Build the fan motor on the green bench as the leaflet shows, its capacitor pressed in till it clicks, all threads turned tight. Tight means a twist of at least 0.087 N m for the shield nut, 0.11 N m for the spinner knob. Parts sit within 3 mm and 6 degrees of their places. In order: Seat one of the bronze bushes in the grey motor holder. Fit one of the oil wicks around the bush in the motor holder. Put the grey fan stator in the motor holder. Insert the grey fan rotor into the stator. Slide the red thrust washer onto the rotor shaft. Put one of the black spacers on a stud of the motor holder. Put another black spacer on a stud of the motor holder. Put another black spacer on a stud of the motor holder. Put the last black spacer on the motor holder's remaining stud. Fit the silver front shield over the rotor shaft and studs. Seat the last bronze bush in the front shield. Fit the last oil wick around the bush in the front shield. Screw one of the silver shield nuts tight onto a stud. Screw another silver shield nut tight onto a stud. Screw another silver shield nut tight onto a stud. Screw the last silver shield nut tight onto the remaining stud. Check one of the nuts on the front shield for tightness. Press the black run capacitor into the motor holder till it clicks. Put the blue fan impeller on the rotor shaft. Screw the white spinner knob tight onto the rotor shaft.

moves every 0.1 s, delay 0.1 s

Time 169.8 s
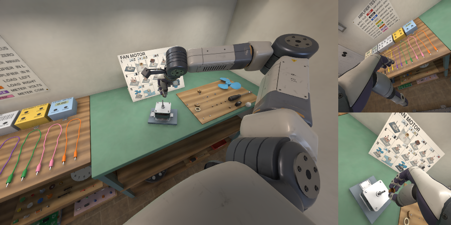C547 R493588365501600501462500592008t515535624i524558625m506557625r490543556l478542551e586533337 L370556238500600500559500419096t515512623i521394624m504394625r487393622l472396602e385550147

R498507499
R500505500
hold
hold
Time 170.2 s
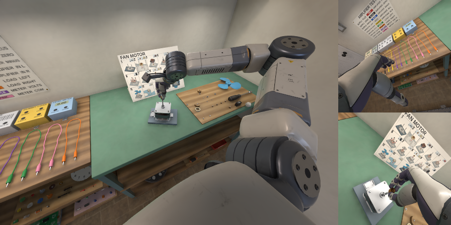C547 R491591365500600501456500590008t516535624i524558626m506557625r490543556l478542551e585534338 L370556238500600500559500419096t515512623i521394624m504394625r487393622l472396602e385550147

Rt500510497i499495498m500495498
hold
hold
R501501499502500502500
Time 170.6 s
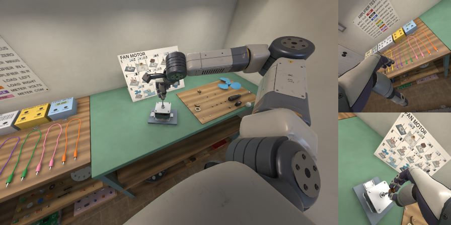C547 R491591365500600501457499590008t515535624i524558625m506557625r490543556l478542551e585534338 L370556238500600500559500419096t515512623i521394624m504394625r487393622l472396602e385550147

R502503499504500504500
R503504499503500504500
R502504499
R500504500
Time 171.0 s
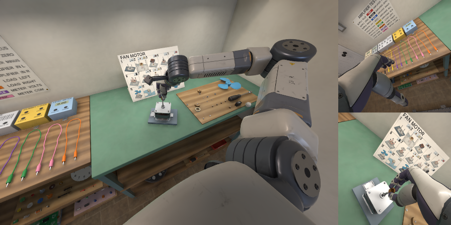C547 R492592365496600504457495590008t515535624i524558625m506557625r490543556l478542551e588536337 L370556238500600500559500419096t515512623i521394624m504394625r487393622l472396602e385550147

R499505500
R499509500
R500513500t499510497
R501517500
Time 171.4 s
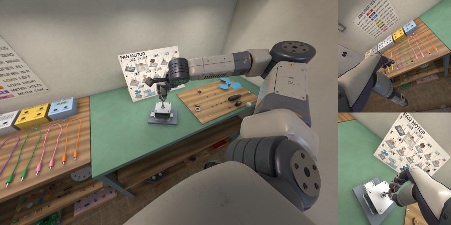C547 R492594365496600504457495590008t515535624i524558625m506557625r490543556l478542551e588537337 L370556238500600500559500419096t515512623i521394624m504394625r487393622l472396602e385550147

R500517500
R500513500
R500508500
R500509500
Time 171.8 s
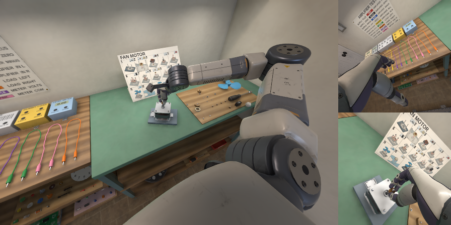C547 R492600365496600504457495590008t514535624i524557625m506557625r490543556l478542551e587539338 L370556238500600500559500419096t515512623i521394624m504394625r487393622l472396602e385550147

R500513500
R500512500
hold
R500502500e499506501
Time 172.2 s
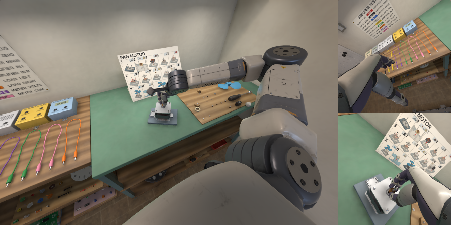C547 R491604365496600504457495590008t514535624i524557625m506557625r490543556l478542551e587540338 L370556238500600500559500419096t515512623i521394624m504394625r487393622l472396602e385550147

Re501504500
hold
R500500500
R500500500
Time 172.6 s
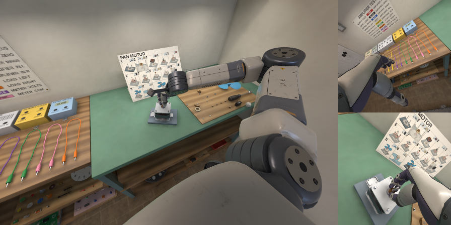C547 R491604365496600504457495590008t514535624i524558625m506557625r490543556l478542551e587541338 L370556238500600500559500419096t515512623i521394624m504394625r487393622l472396602e385550147

hold
hold
R500501501
R500502500
R500502500
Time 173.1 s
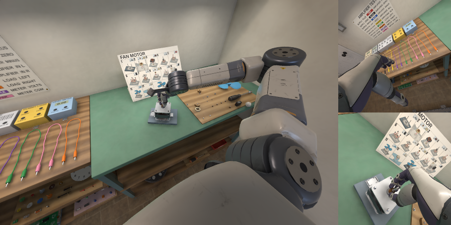C547 R492604365496600504457495590008t514535624i524557625m506557625r490543556l478542551e587541338 L370555238500600500559500419096t515512623i521394624m504394625r487393622l472396602e385550147

R500502500
hold
hold
hold
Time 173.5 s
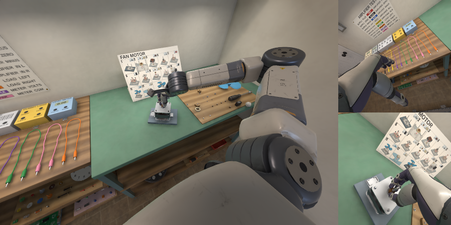C547 R491605365496600504457495590008t514535624i524557625m506557625r490543556l478542551e587541338 L370555238500600500559500419096t515512623i521394624m504394625r487393622l472396602e385550147

Rt500505499i499498499m500498499
Rt500499500i500499500m500499500
Rt500498500i500502500m500502500
Rt500496500i500504500m500505500
Rt500496500i500507500m500508500r500499502l500499501
